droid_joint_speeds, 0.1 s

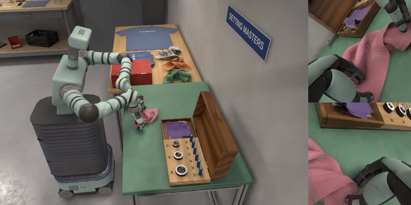R joints 102 91 -88 122 114 -100 146, 474 -317 870, -16 30 -94, 46 -82 -34, 26, tips 13 20 105, 18 59 105, 4 58 105. L joints 109 15 -78 90 83 -93 110, 486 -173 872, 0 0 -100, -93 36 0, 26, tips 13 -20 104, 18 -58 105, 3 -59 105. Torso joints 143. Base. Camera 482 -1397 1847, 7 80 -60, 100 -10 -2

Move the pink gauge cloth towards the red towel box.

[0.02, -0.03, -0.01, 0.06, 0.01, -0.02, 0.09, 0.67, 0.000, 0.000, 0.000, 0.000, 0.000, 0.000, 0.000, 0.000, 0.000, -0.03, -0.02, -0.02, -0.03, -0.04, 0.02, -0.01, 0.69, 0.000, 0.000, 0.000, 0.000, 0.000, 0.000, 0.000, 0.000, 0.000, 0.000, 0.000, 0.000, 0.00]
